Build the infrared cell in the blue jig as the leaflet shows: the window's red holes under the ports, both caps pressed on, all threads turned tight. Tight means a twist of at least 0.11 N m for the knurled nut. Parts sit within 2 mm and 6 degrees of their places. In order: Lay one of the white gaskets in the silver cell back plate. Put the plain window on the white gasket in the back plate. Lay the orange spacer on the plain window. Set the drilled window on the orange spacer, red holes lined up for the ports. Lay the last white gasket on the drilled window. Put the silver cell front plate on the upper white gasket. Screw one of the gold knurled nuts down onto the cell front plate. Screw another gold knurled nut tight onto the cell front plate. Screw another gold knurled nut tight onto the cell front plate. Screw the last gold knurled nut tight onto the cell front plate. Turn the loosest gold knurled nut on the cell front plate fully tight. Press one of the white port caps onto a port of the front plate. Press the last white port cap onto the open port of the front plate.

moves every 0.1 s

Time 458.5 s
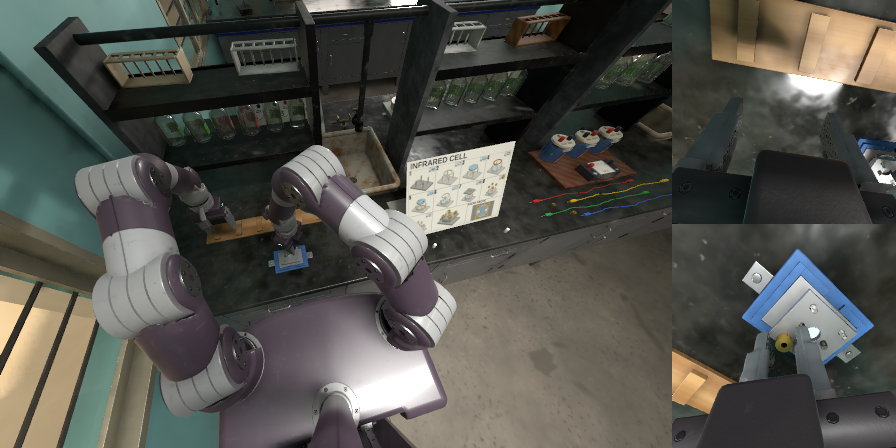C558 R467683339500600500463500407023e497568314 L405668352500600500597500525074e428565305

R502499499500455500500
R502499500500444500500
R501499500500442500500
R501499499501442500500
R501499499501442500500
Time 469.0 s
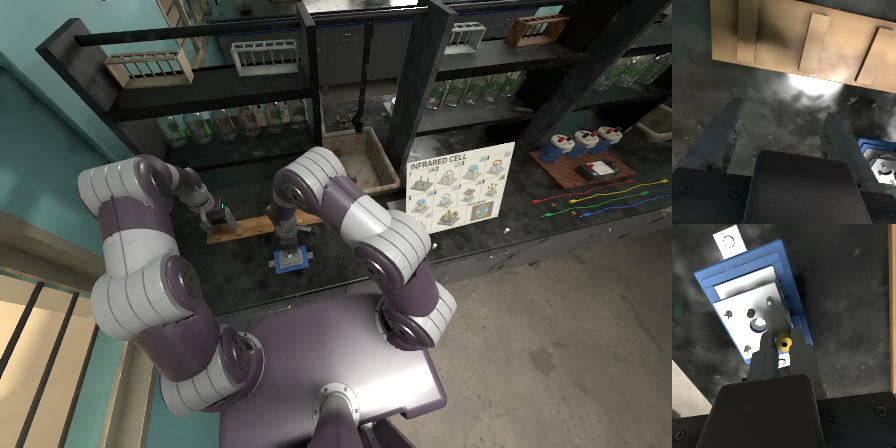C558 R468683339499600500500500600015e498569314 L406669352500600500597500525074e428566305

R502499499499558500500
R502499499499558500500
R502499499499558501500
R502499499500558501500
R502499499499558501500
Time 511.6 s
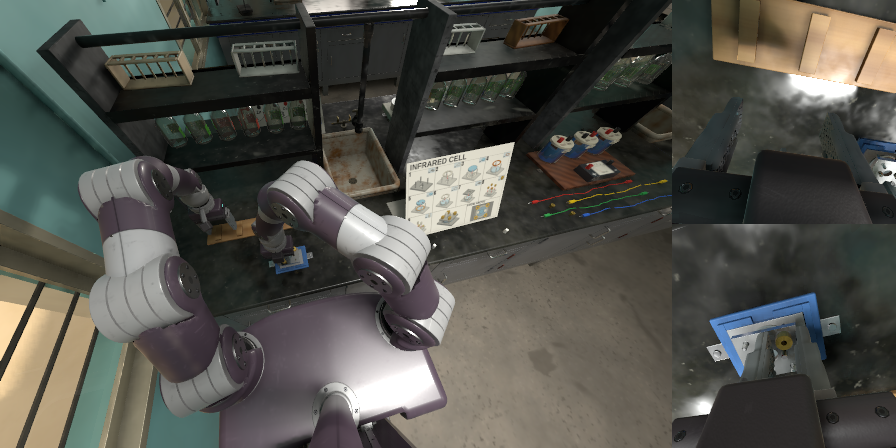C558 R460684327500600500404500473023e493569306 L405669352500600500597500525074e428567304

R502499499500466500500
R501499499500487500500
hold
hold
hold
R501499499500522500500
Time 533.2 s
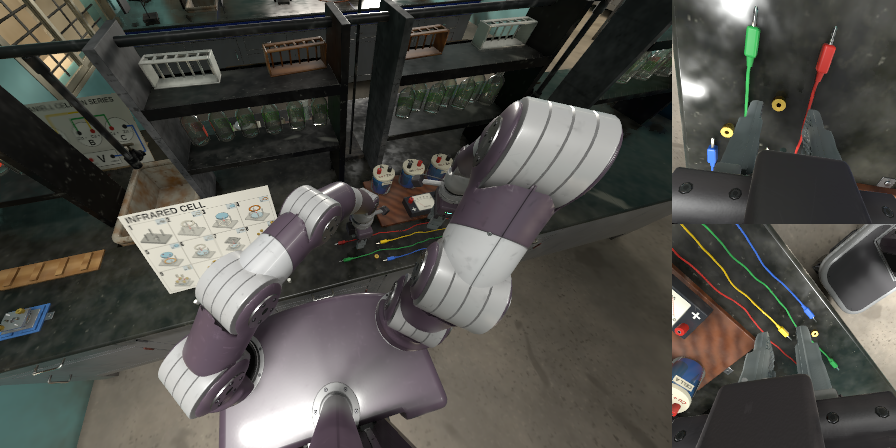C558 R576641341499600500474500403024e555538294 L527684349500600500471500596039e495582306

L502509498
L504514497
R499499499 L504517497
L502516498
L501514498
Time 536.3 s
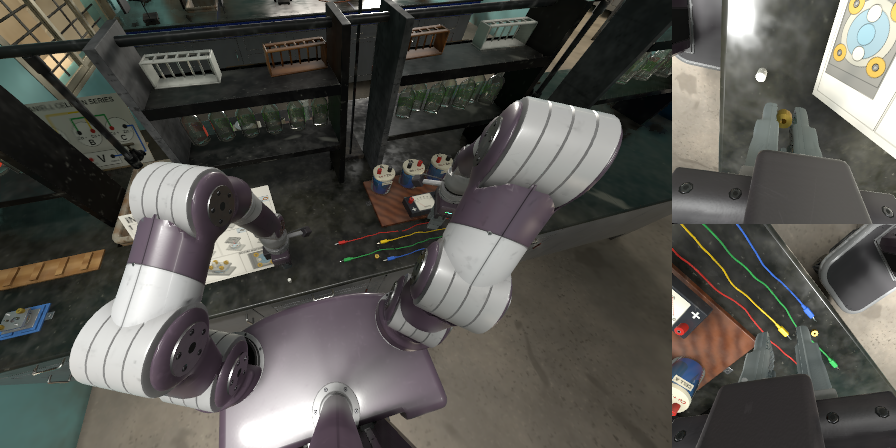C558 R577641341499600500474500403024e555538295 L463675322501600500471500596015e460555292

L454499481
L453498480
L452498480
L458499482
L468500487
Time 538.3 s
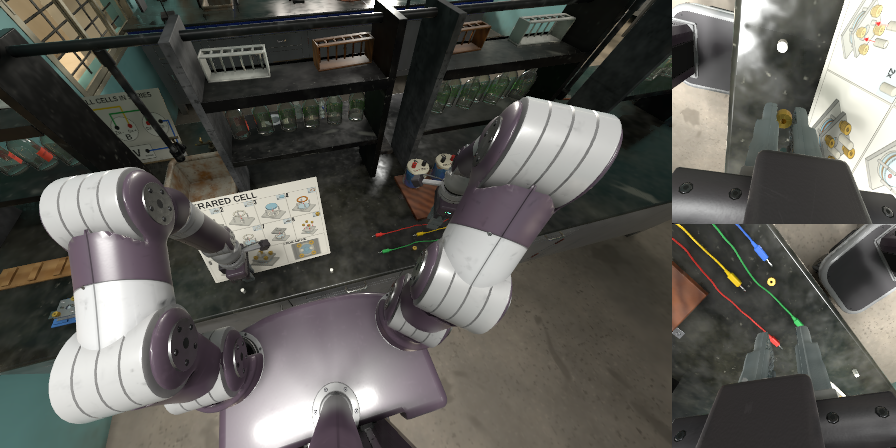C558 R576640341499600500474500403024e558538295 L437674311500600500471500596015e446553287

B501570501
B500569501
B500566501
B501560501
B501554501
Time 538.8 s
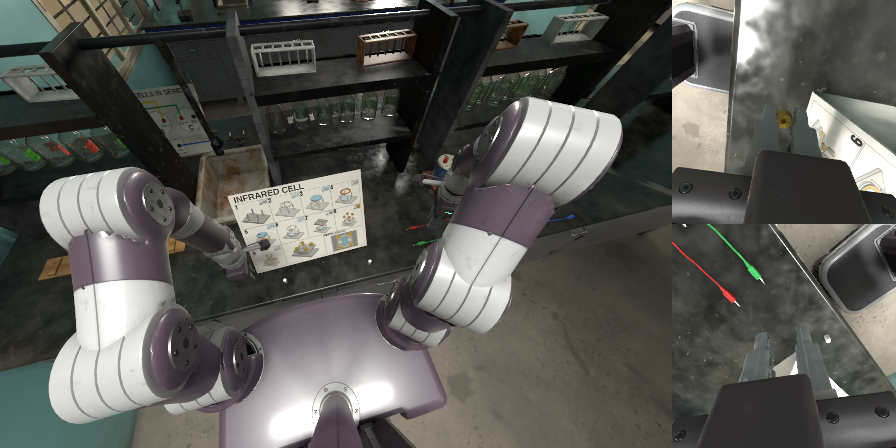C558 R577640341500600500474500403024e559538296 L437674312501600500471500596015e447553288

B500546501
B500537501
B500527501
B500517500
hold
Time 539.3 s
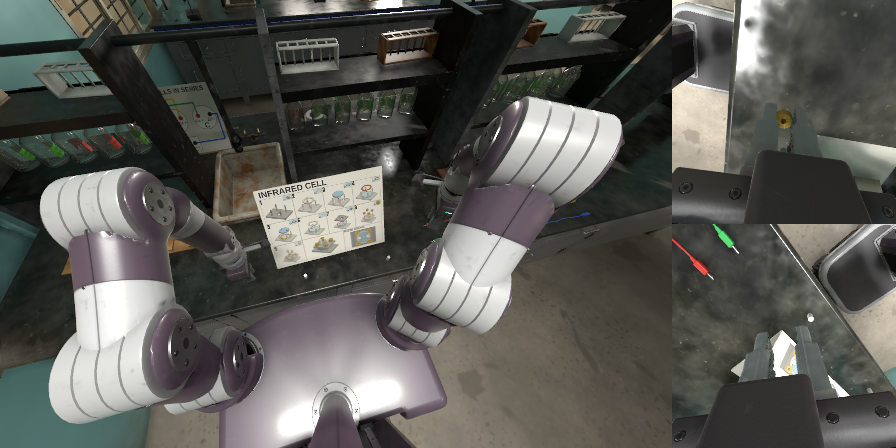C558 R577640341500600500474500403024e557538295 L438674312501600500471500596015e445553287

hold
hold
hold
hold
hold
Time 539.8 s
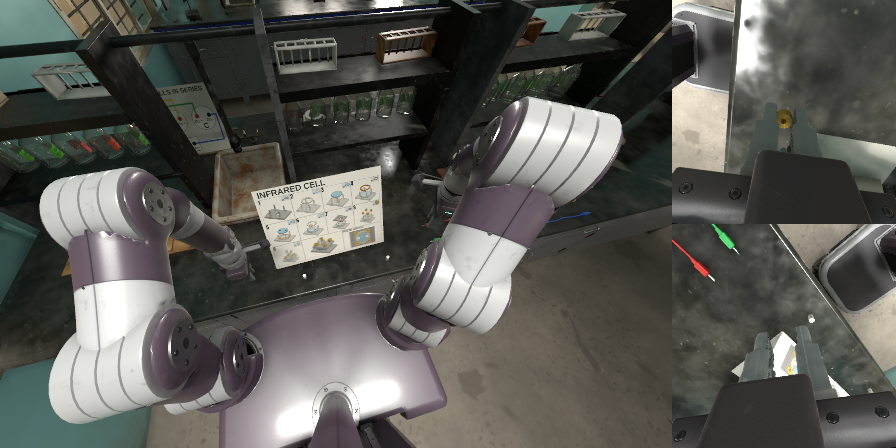C558 R576640341499600500474500403024e555538295 L437674312500600500471500596015e443553286

hold
hold
L493500499500495500500
L482500498500489500500
L465501498500479500500
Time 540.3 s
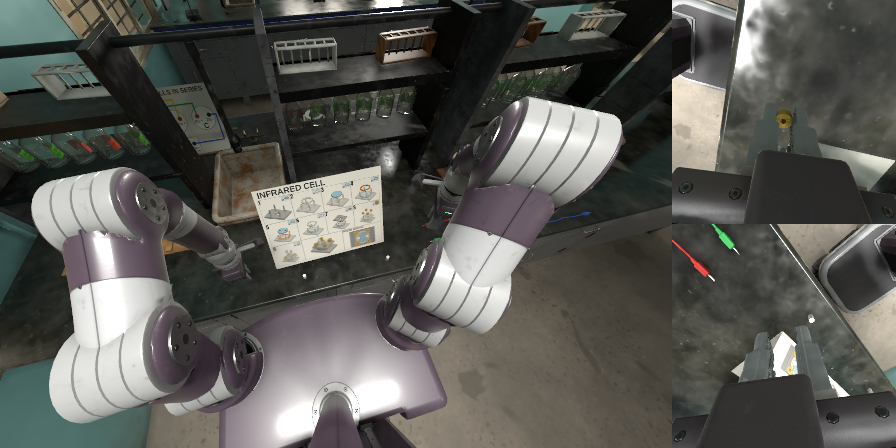C558 R576640341499600500474500403024e555538294 L432675311501600500461500592015e441553286

L451502498500470501500
L441503497500464501500
L436503497499462501500
L435503497499460502500
L435503497499460502500
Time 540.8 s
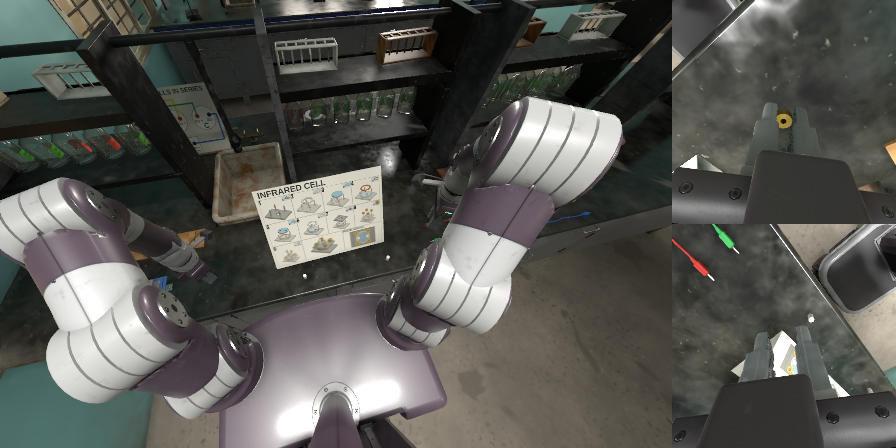C558 R577640341499600500474500403024e555538295 L401676310501600500412501548015e423557285

L435503497500460502500
L434503496499460502500
L434503496499460502500
L435503497499460502500
L435503497500460502500
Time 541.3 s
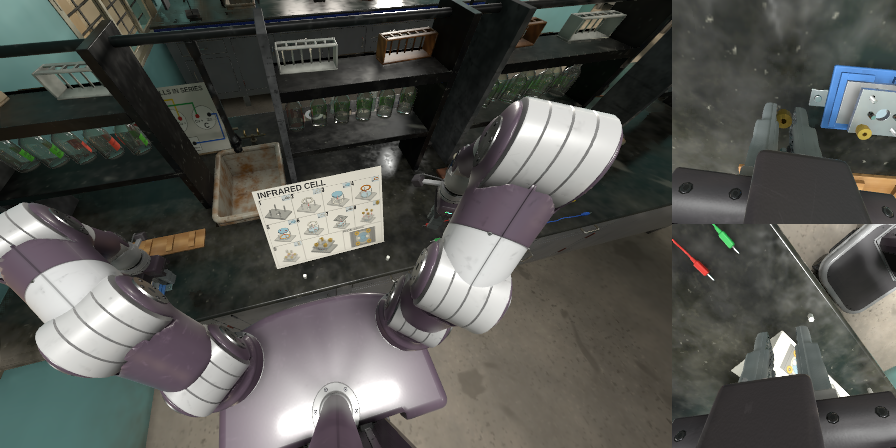C558 R577640341499600500474500403024e555538295 L367678308501600500403501478015e405567283

L436503497500461502500
L438503497500462502500
L443502497500465501500
L458501498500474501500
L474501498500484502500
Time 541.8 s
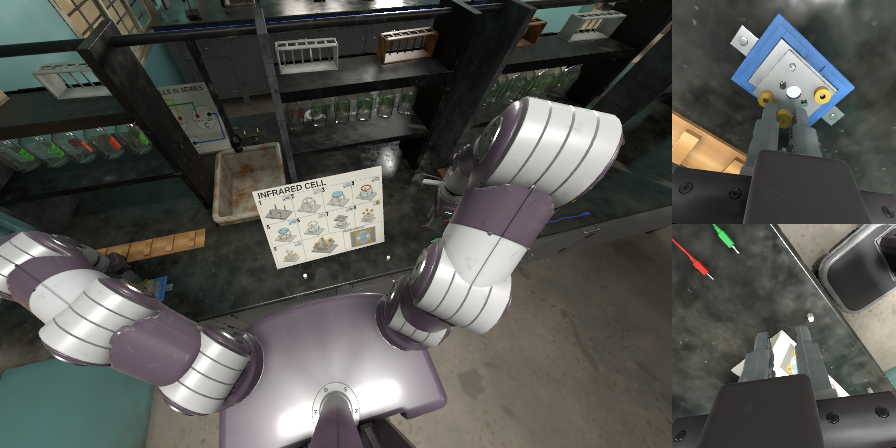C558 R577640341500600500474500403024e556538295 L340680306501600500431501428015e391582281

L488500499500492502500
L497498499500497501500
hold
L501499500
L500500500
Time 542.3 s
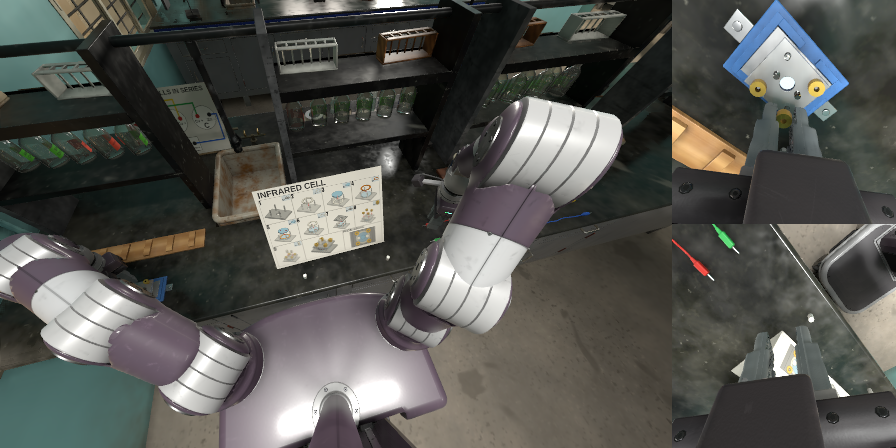C558 R577640341500600500474500403024e555538295 L338680306500600500434500425015e389584280

L497500500
L495501499
L496503499
L499505499
L500505500
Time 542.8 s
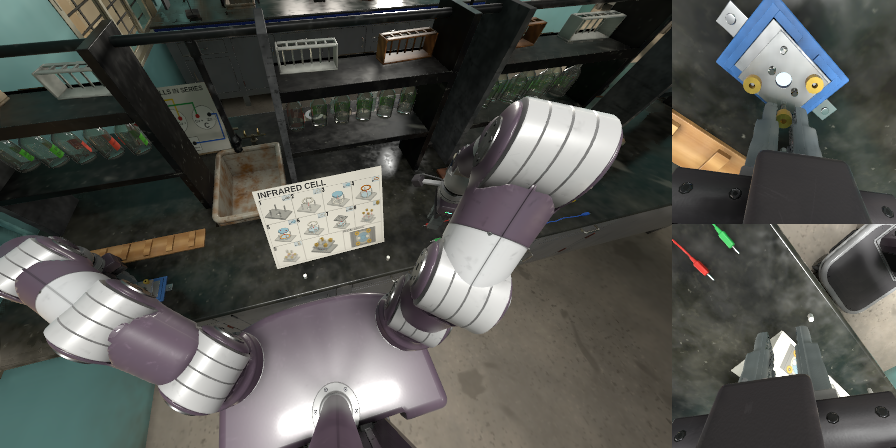C558 R577640341500600500474500403024e556538295 L336682306500600500434500425015e388587281

L501504500
L501504499
L502505498
L501504499
L501502499
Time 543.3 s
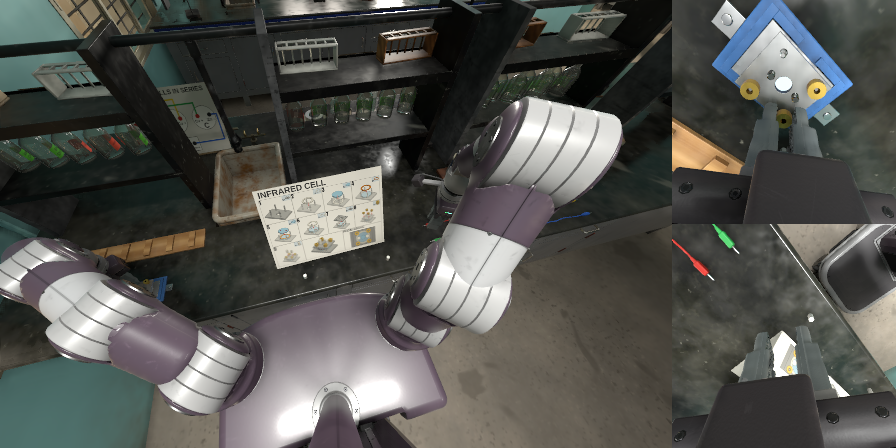C558 R577640341500600500474500403024e556538295 L336685306500600500434500425015e387589281

L501500499
hold
hold
L501500499500525500500
L501500499500549500500
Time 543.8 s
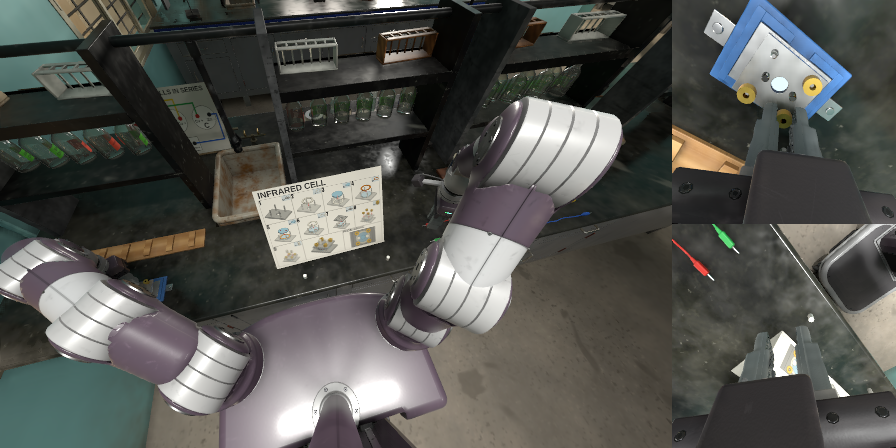C558 R577640341500600500474500403024e555538295 L336685306500600500418500442015e387589281

L501500499500560500500
L500500500500561500500
L500500500501561499500
L501500500501561499500
L501500500501561500500
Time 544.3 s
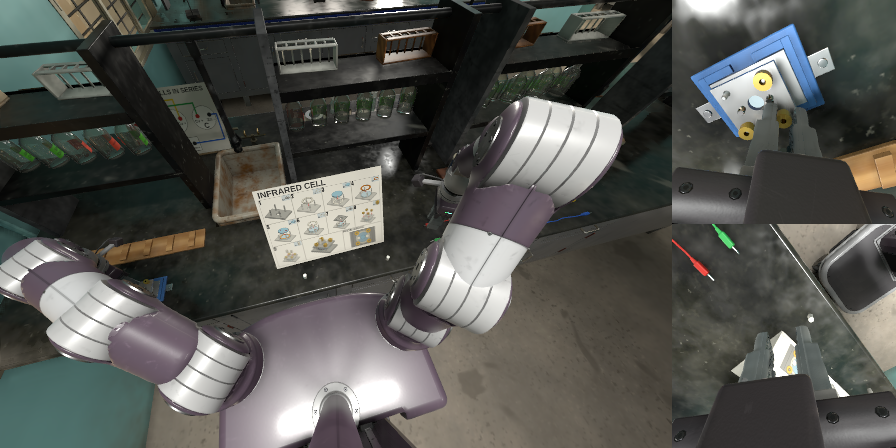C558 R577640341500600500474500403024e555538295 L336685307500600500411500546015e387589281

L501500500500561500500
L501500500500561500500
L501500500501561499500
L501500500501561499500
L501500500501561500500
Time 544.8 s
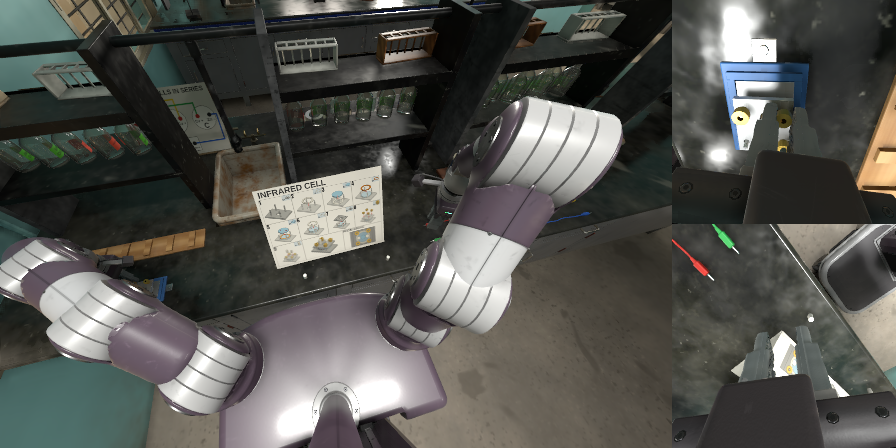C558 R577640341500600500474500403024e555538295 L336685307500600500502500600015e387589281

L501500500500561500500
L501500500500560500500
L501500500500560499500
L501500500501561499500
L501500500501561500500
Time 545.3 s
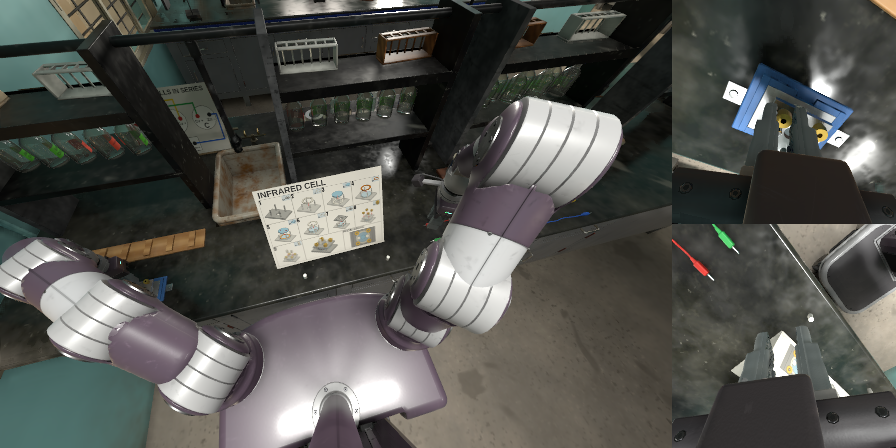C558 R577640341500600500474500403024e555538295 L336685307500600500590500543015e387589281

L501500500501561500500
L501500500500561500500
L501500500500560500500
L501500500501560500500
L501500499501561499500
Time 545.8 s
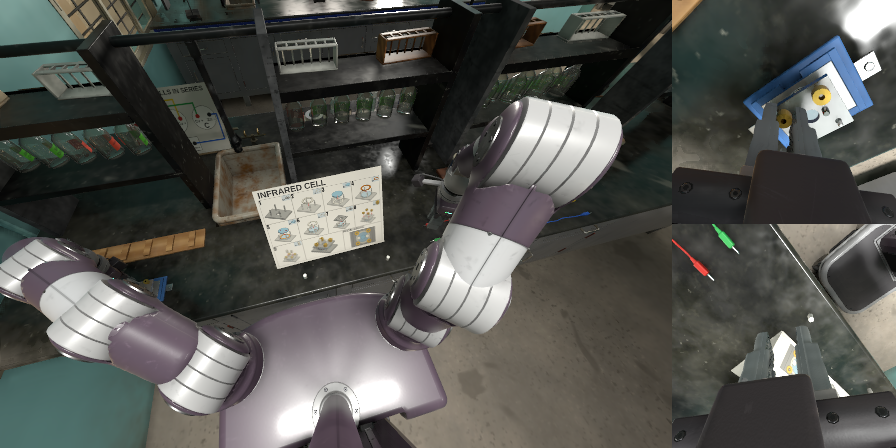C558 R577640341500600500474500403024e555538295 L336685307500600500579500438014e387589281

L501500499501561499500
L501500499500561500500
L501500499501561500500
L501500499501556500510
L501500499500536500508
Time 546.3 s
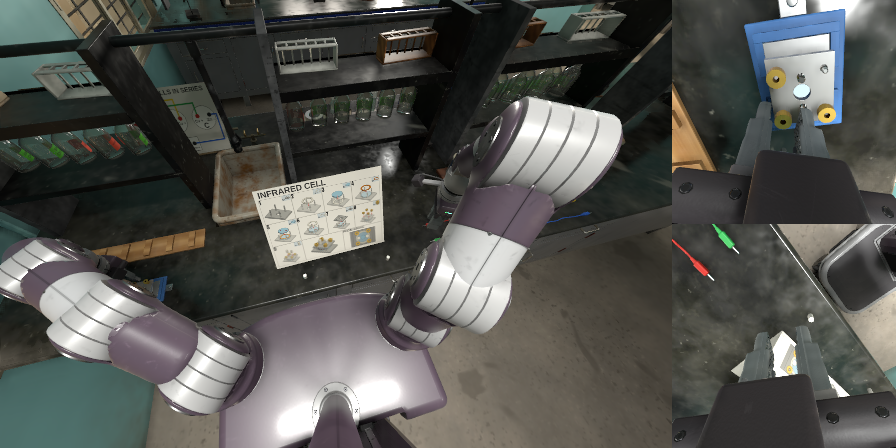C558 R577640341500600500474500403024e556538295 L336685306500600500486500401024e387589281

L500499500500514500500
hold
L500499499500496500500
L501499499500476500500
L502499499500455501500
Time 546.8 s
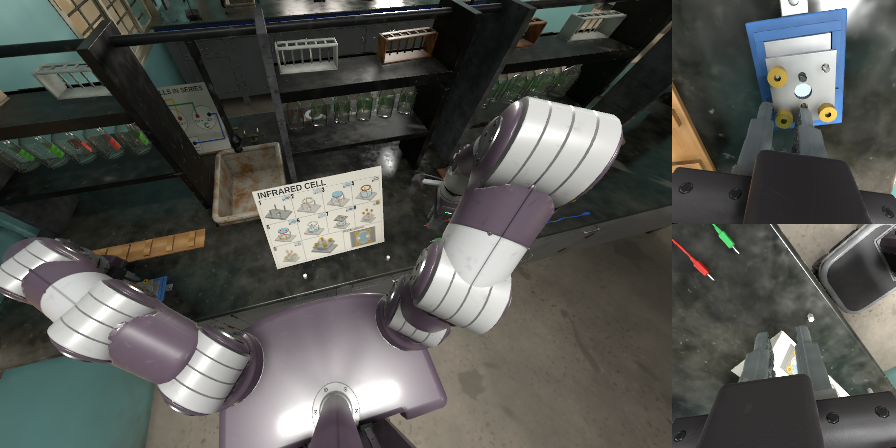C558 R577640341500600500474500403024e556538295 L336685307500600500503500400022e387589281

L502499499500444501500
L501499499500442500500
L500499499500442500500
L501499500499442500500
L501499500499442500500
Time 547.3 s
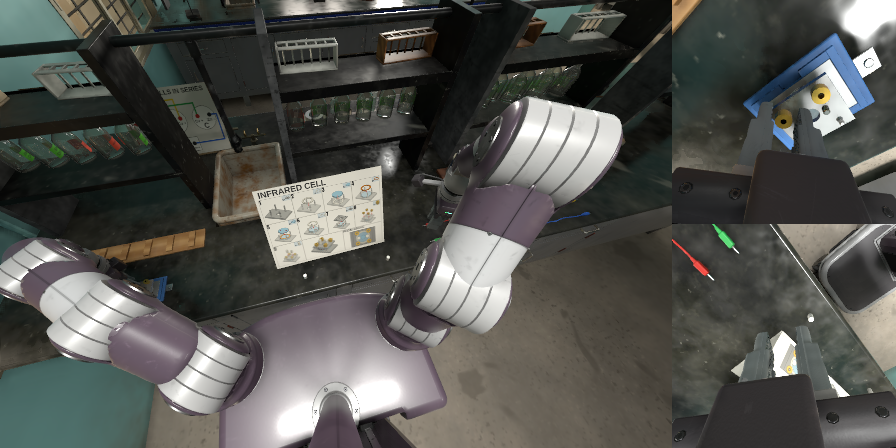C558 R577640341500600500474500403024e556538295 L336685307500600500588500453022e387589281

L501498500499442500500
L501498499499442501500
L501499499500442501500
L501499499500442501500
L501498499500442500500
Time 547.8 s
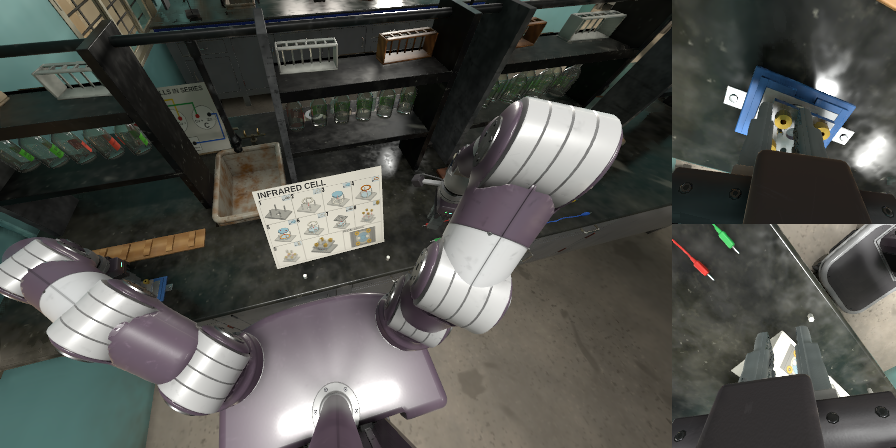C558 R577640341500600500474500403024e556538295 L336685307500600500584500554022e387589281

L501498499500442500500
L500499499499442500500
L500499499499442500500
L501498500500442501500
L502498499500442501500
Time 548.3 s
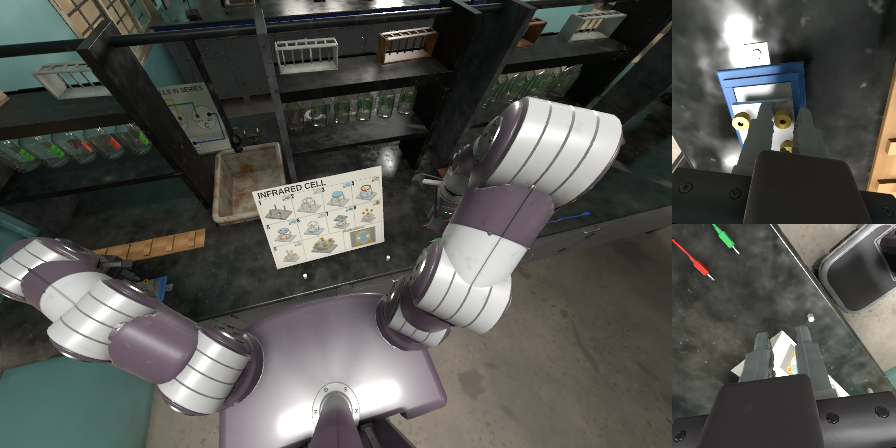C558 R577640341500600500474500403024e556538294 L336685307500600500494500600022e387589281

L501499499500443500500
L501499499500442500500
L501499499500442501500
L501498499499442501500
L501498500499442500500
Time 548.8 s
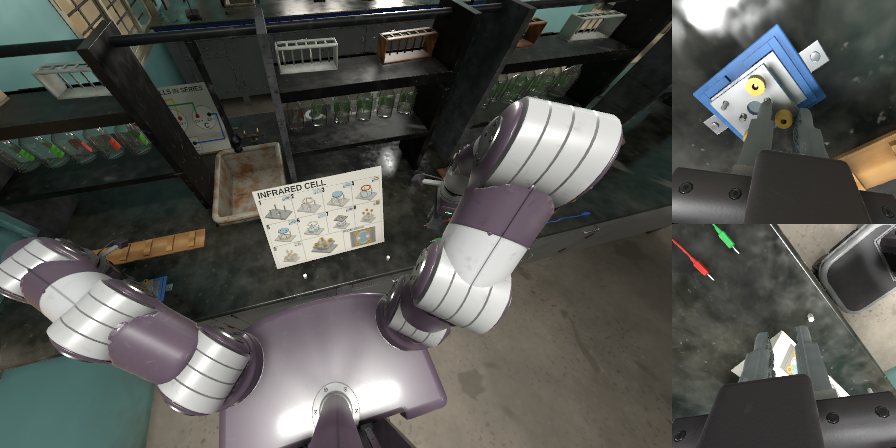C558 R577640341500600500474500403024e556538295 L336685306500600499410500544022e387589281

L501498500500442500500
L501499499500443501500
L501499499500443501500
L501499499500446501487
L501498499500465500500
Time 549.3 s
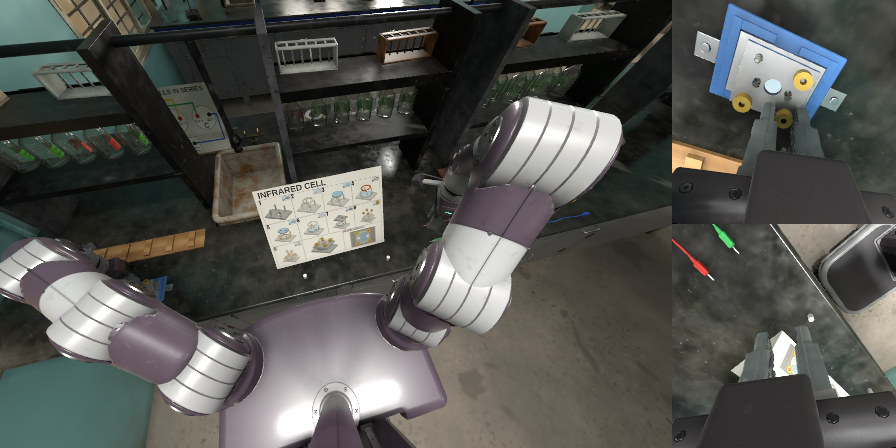C558 R577640341500600500474500403024e556538295 L336685306500600500415500448015e387589281

hold
L501498499500498500500
hold
hold
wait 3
L502497499
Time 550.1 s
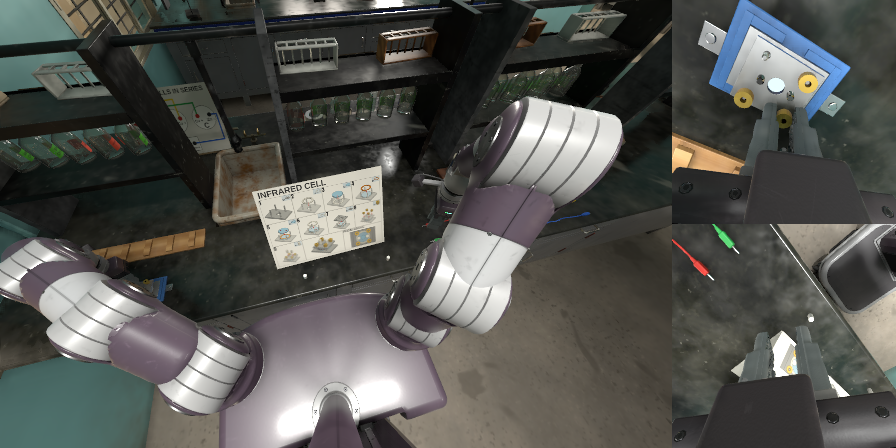C558 R577640341500600500474500403024e556538294 L336685306500600500417500444015e387589281

hold
hold
L502498499500524500500
L502498499500547500500
L502498499500557500500
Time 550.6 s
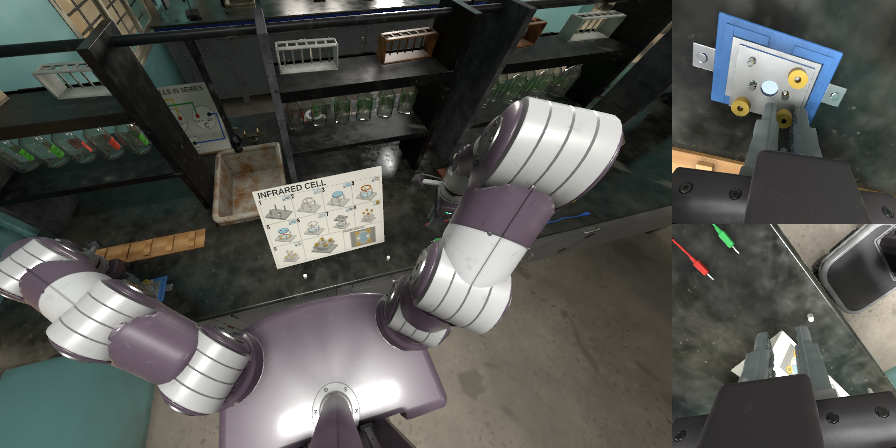C558 R577640341500600500474500403024e556538294 L336685306500600500403500474015e388588281

L502498499500557500500
L502498499501558499500
L502498499501558499500
L502498499500558499500
L502498499500558500500
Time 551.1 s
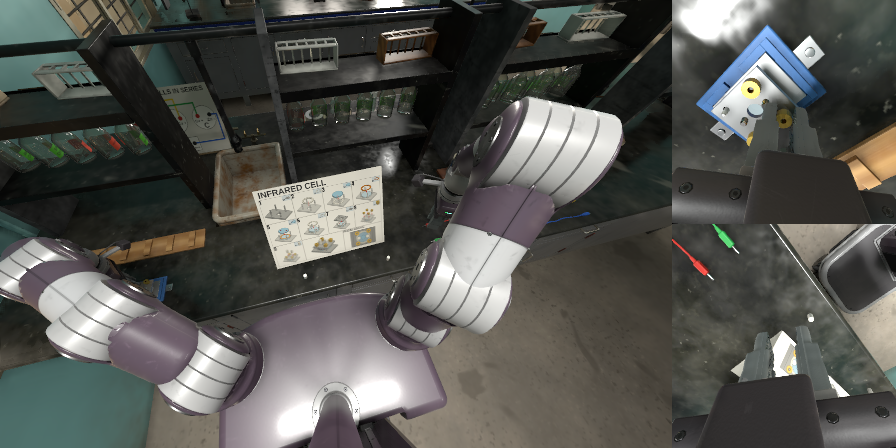C558 R577640341500600500474500403024e556538294 L336685306500600500430500571015e388588281

L502498500500558499500
L502498499501558499500
L502498499501558499500
L502498499501558500500
L501498500500558500500
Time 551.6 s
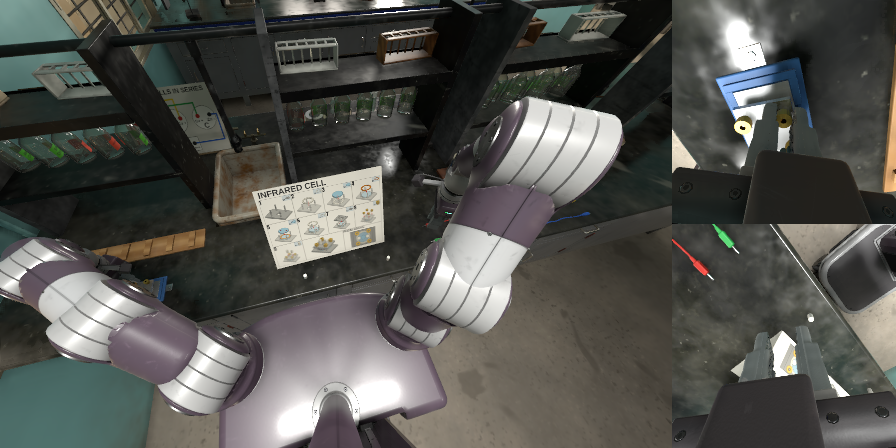C558 R577640341500600500474500403024e556538294 L336685306500600500527500596015e388588281

L501498500500558500500
L502498500501558500500
L502498500501558500500
L502498499500558499500
L502498499500558499500
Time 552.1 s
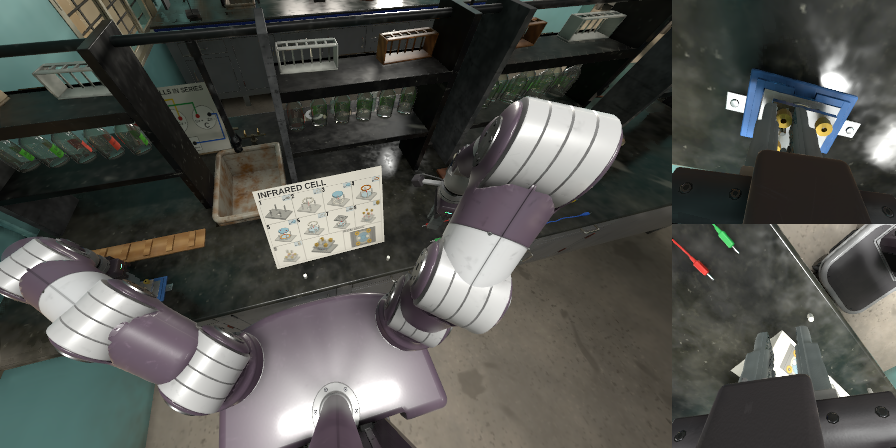C558 R577640341500600500474500403024e556538295 L336685306500600500597500523015e388588281

L502498499501558499500
L502498500501557500500
L502498500501557500500
L502498499501558500500
L502498499501558499500
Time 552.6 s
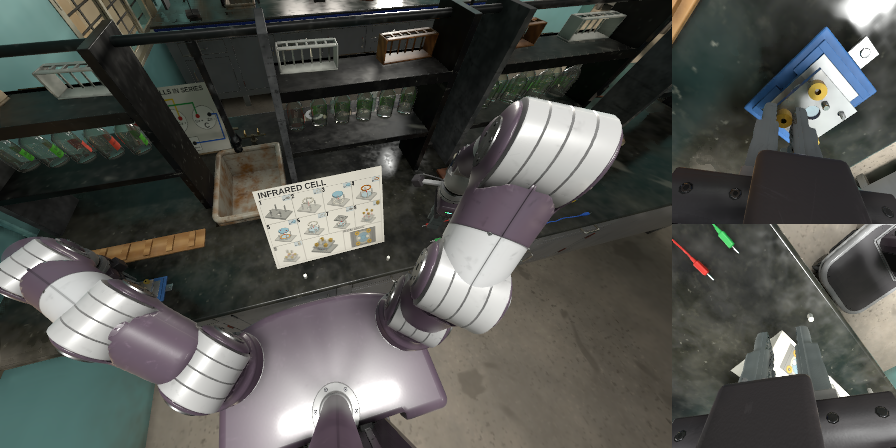C558 R577640341500600500474500403024e556538295 L336685306500600500568500427015e388588281

L502498499500558500500
L502498500501558500500
L502498500501554500510
L502498499501534499508
L502498499500513500500
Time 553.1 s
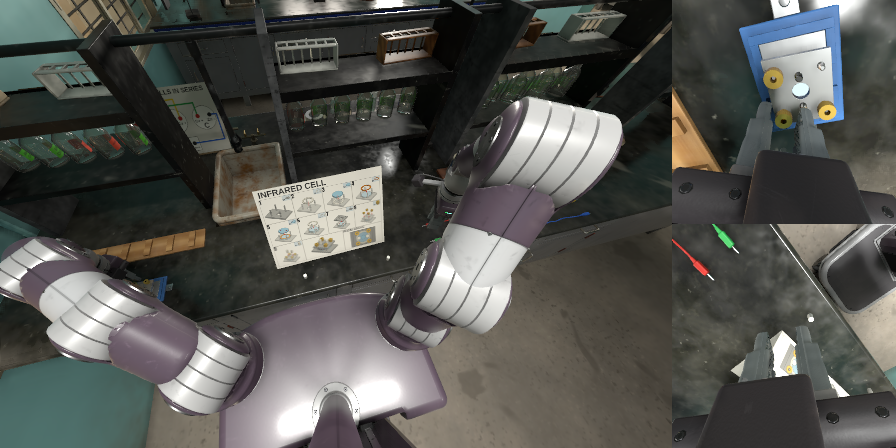C558 R577640341500600500474500403024e556538295 L336685306500600500483500401023e387588281

hold
L501499500500496500500
L501498499500476500500
L501498499500455500500
L501499499500444501500
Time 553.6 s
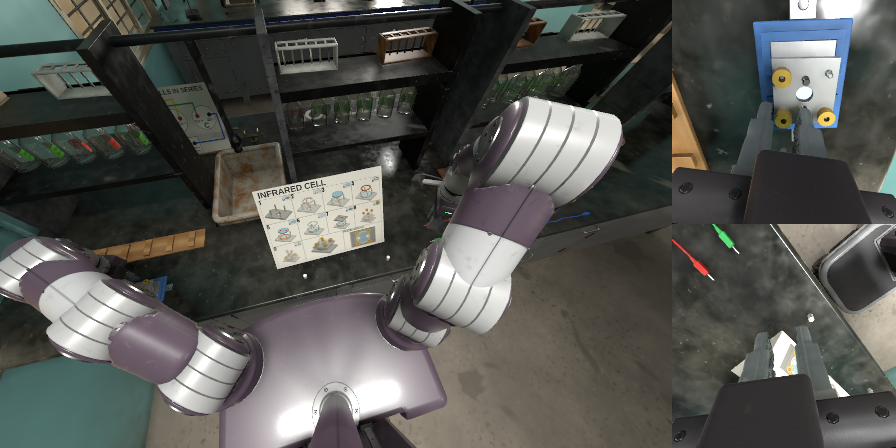C558 R577640341500600500474500403024e556538295 L336685306500600500514500401023e387588281

L501499499499442501500
L501498499499442500500
L501498499500442500500
L501499499500442501500
L501499499499443500500
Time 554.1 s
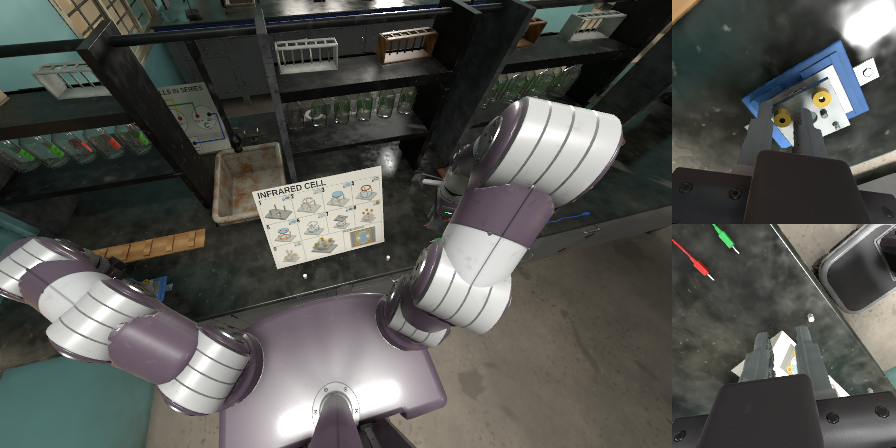C558 R577640341500600500474500403024e556538295 L336685306500600500593500463023e387588281

L501499500499443500500
L501499500500442500500
L501499499500442501500
L501498499500442501500
L501498499499442500500
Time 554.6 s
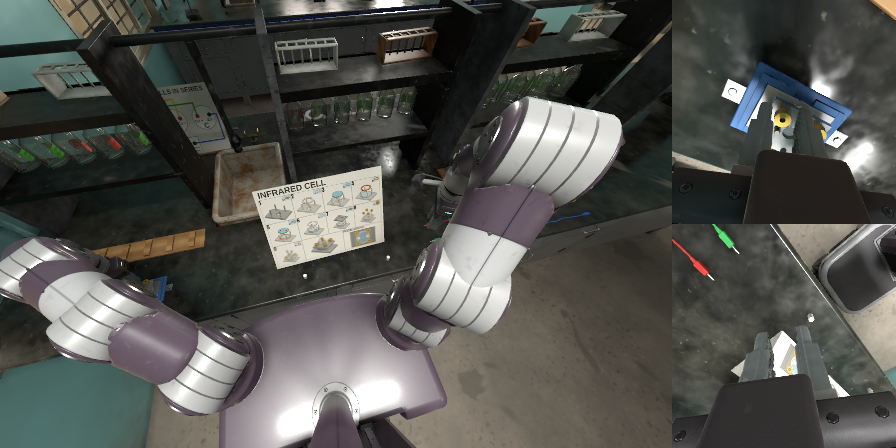C558 R577640341500600500474500403024e556538295 L336685306500600500578500563023e387588281

L501498499500442500500
L501499499500442500500
L501499499500442500500
L501499499499442500500
L501499499499442501500
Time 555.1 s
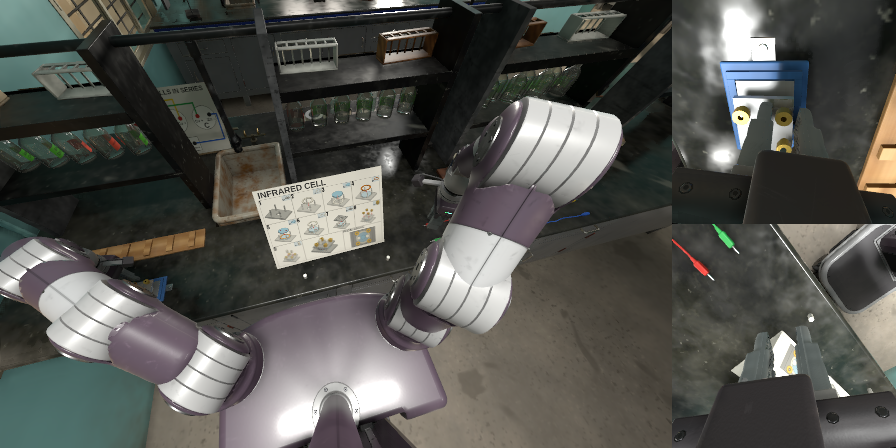C558 R577640341500600500474500403024e556538295 L336685306500600500483500599023e387588281

L501499499500442501500
L501498499500443501500
L501498499500443500500
L501498500500442500500
L501499500499442500500
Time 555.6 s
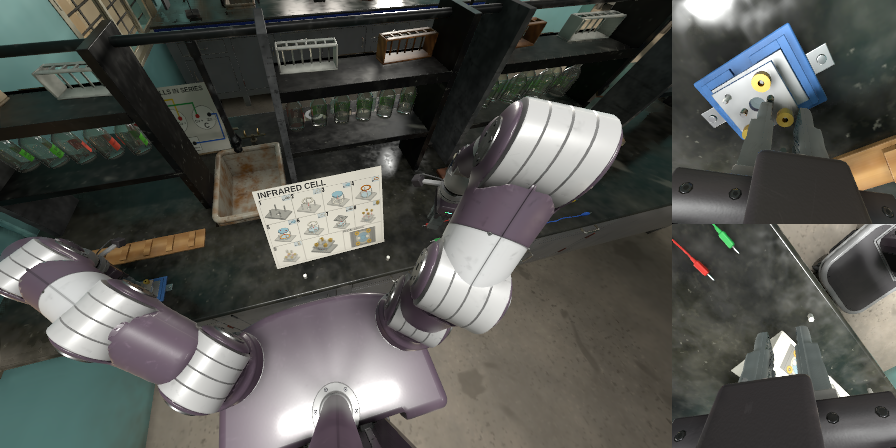C558 R577640341500600500474500403024e556538295 L336685306500600500406500534023e387588281

L501499499499442501500
L501499499499442501500
L501499499500446501487
L500498499500466501500
L501499499500487500500
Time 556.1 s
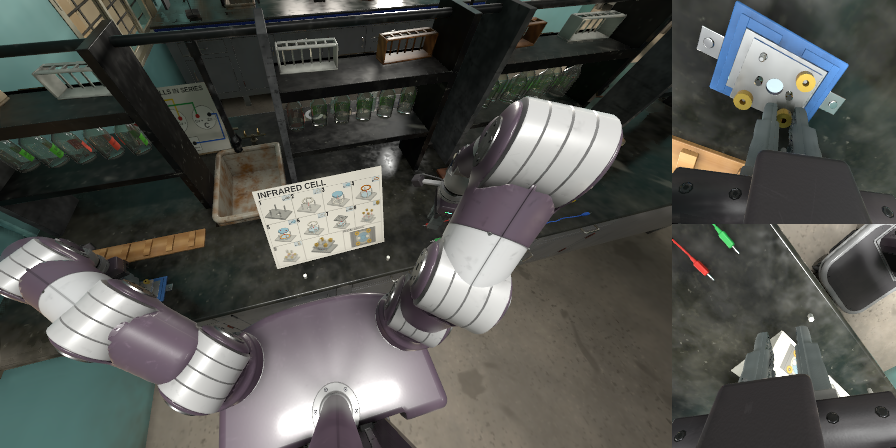C558 R577640341500600500474500403024e556538295 L336685306500600500415500448014e387588281

hold
hold
L502498500500500500495
hold
hold
hold
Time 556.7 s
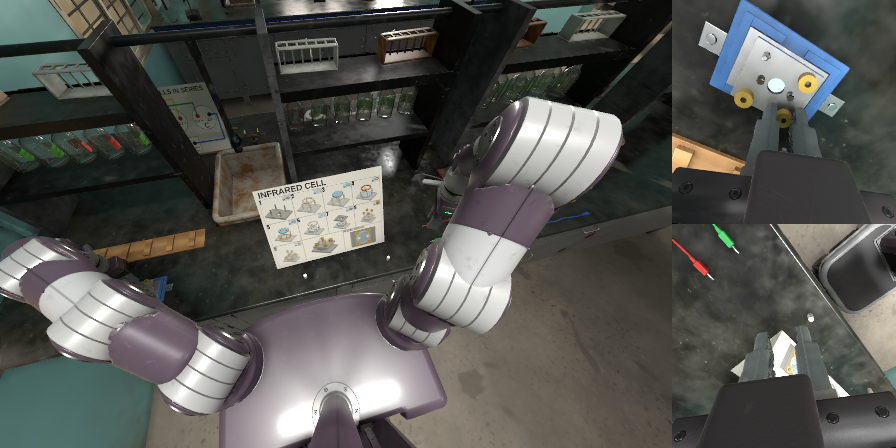C558 R577640341500600500474500403024e556538295 L336685306500600500417500444014e388588281

L502498500501524500500
L502499500501547500500
L502499499501558500500
L502498499500559499500
L502499500500559499500
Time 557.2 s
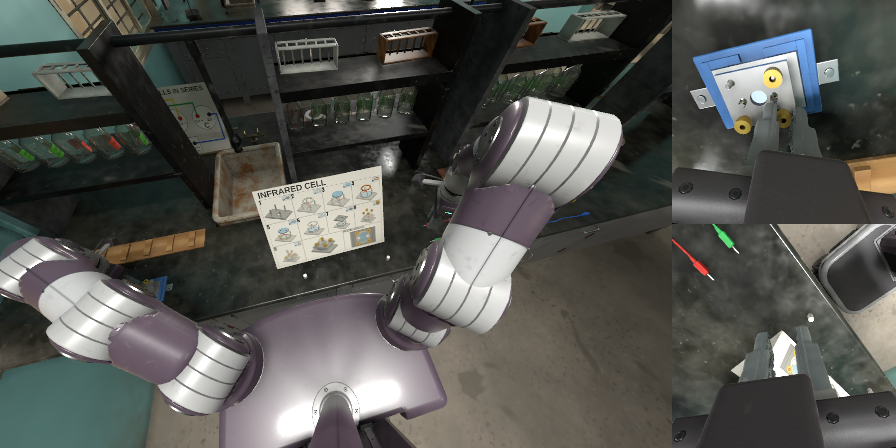C558 R577640341500600500474500403024e556538295 L336685306500600499403500525014e388588281

L502499500501558499500
L502499500501558499500
L502498499501559499500
L502499499500558499500
L502499499500558500500
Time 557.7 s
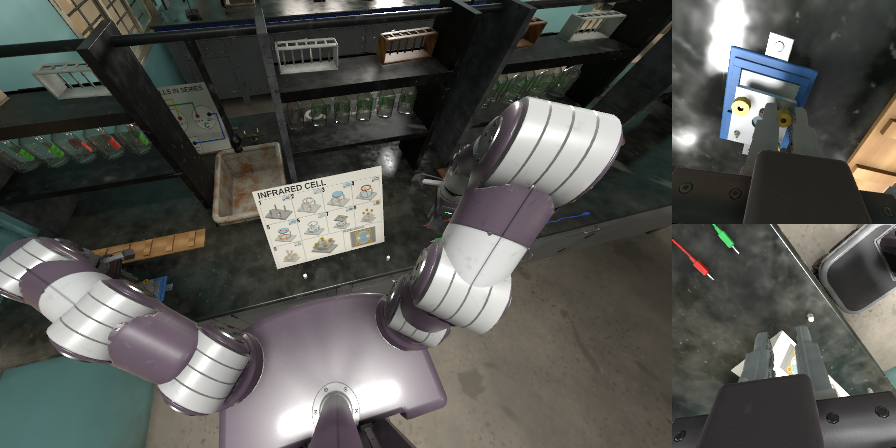C558 R577640341500600500474500403024e556538295 L336685306500600500475500597014e387588281

L502498499501558500500
L502498499501558499500
L502499499500558499500
L502499499500558500500
L502499499500558500500
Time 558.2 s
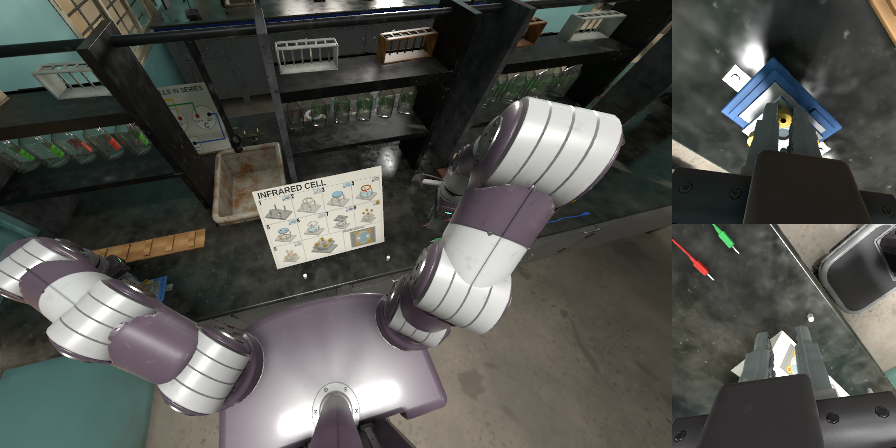C558 R577640341500600500474500403024e556538294 L336685306500600500572500569014e387588281

L502498499500558500500
L502499499500558499500
L502499499500558499500
L502499499501558499500
L502499499501558500500
